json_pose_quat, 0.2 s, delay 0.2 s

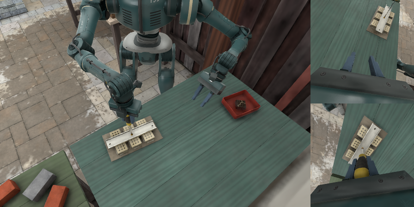R 563 -11 164, 0 0 -100, 24 97 0, 27. L 425 284 134, 45 -45 -77, -72 -70 -1, 41. Base. Camera 964 131 837, -59 -5 -81, -8 100 0
{"right": {"position": [0.563, -0.011, 0.164], "rotation": [0.001, -0.121, -0.993, 0.001], "gripper": 0.027}, "left": {"position": [0.425, 0.284, 0.134], "rotation": [0.128, 0.867, -0.366, 0.312], "gripper": 0.041}, "base": [0.000, 0.000, 0.000]}

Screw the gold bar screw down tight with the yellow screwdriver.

{"right": {"position": [0.561, -0.010, 0.160], "rotation": [0.002, -0.566, -0.825, 0.002], "gripper": 0.000}, "left": {"rotation": [0.129, 0.867, -0.367, 0.311]}}
